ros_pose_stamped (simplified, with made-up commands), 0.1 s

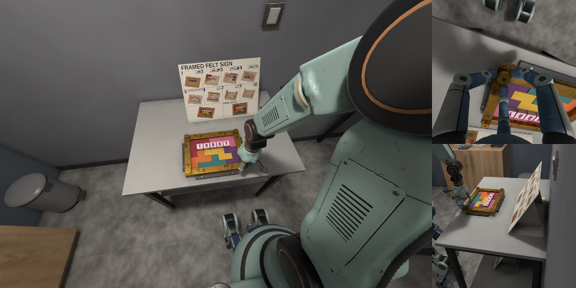R 297 31 54, 0 0 -100, 21 98 0, 30, tips 0 -23 146, 20 11 146, -20 11 146. Base. Camera 45 201 656, 52 -7 -85, -14 -99 0
pose: {position: {x: 0.2969, y: 0.0311, z: 0.0543}, orientation: {x: 0.105, y: 0.994, z: 0.001, w: 0.001}}
gripper: {position: 0.0299}
thumb: {thumb_x: 0.0000, thumb_y: -0.0227, thumb_z: 0.1460}
index: {index_x: 0.0197, index_y: 0.0112, index_z: 0.1463}
middle: {middle_x: -0.0205, middle_y: 0.0114, middle_z: 0.1463}
base: {forward: 0.0000, left: 0.0000, turn_left: 0.000}

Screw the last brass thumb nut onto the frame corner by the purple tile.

pose: {position: {x: 0.2969, y: 0.0309, z: 0.0543}, orientation: {x: -0.130, y: 0.992, z: 0.001, w: 0.005}}
gripper: {position: 0.0295}
thumb: {thumb_x: 0.0000, thumb_y: -0.0220, thumb_z: 0.1460}
index: {index_x: 0.0196, index_y: 0.0111, index_z: 0.1462}
middle: {middle_x: -0.0206, middle_y: 0.0114, middle_z: 0.1463}
base: {forward: 0.0002, left: 0.0000, turn_left: 0.000}
